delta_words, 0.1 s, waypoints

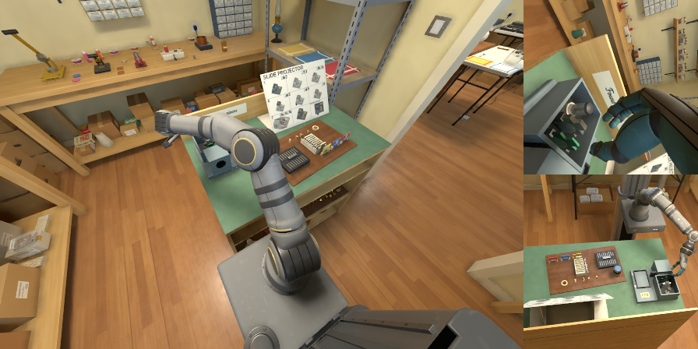R -254 474 582, 40 88 26, -36 -11 93, 32, tips 13 17 105, 20 62 105, 5 61 105. Base. Camera 640, 0 79 62, 100 0 0

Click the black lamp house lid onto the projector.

R right 10 up 5 tipaway 0 open 1t500499500i500500500m500501500 B500501500
